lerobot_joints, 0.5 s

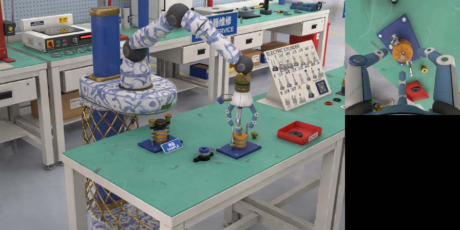R joints 3 51 21 80 -20 53 -97, 603 98 108, 0 0 -100, -51 86 0, 73, tips 0 -44 147, 38 22 146, -39 22 147. Torso joints 579. Base. Camera 1769 -1375 848, -68 64 -35, 68 73 1
{"j1.pos": 3.1, "j2.pos": 50.5, "j3.pos": 21.1, "j4.pos": 80.4, "j5.pos": -20.1, "j6.pos": 52.7, "j7.pos": -97.3, "grip.pos": 51, "thumb_x.pos": 0.0, "thumb_y.pos": -44.5, "thumb_z.pos": 146.8, "index_x.pos": 38.2, "index_y.pos": 21.9, "index_z.pos": 146.1, "middle_x.pos": -38.6, "middle_y.pos": 21.7, "middle_z.pos": 146.5, "t1.pos": 579.5, "forward.pos": 0.0, "left.pos": 0.0, "turn_left.pos": 0.0}

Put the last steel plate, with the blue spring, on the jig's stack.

{"j1.pos": 8.4, "j2.pos": 44.6, "j3.pos": 22.4, "j4.pos": 84.2, "j5.pos": -18.7, "j6.pos": 55.0, "j7.pos": -101.5, "grip.pos": 43, "thumb_x.pos": 0.0, "thumb_y.pos": -39.9, "thumb_z.pos": 146.2, "index_x.pos": 33.7, "index_y.pos": 19.4, "index_z.pos": 145.6, "middle_x.pos": -33.7, "middle_y.pos": 19.3, "middle_z.pos": 145.9, "t1.pos": 579.4, "forward.pos": 0.0, "left.pos": 0.0, "turn_left.pos": 0.0}
